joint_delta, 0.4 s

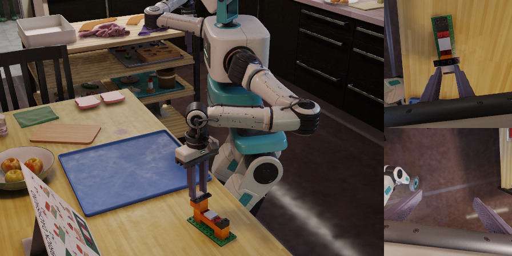R joints 96 18 77 108 -99 -98 -128, 170 -603 977, 0 0 -100, 0 -100 0, 128. L joints 107 117 -106 123 83 -93 -49, 232 509 866, 0 0 -100, 82 57 0, 31. Torso joints 327. Base. Camera 336 1656 1682, -7 -88 -46, -100 9 -2

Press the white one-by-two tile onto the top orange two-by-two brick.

R500500500500500500500500 L495499494499496510500490 B500500500
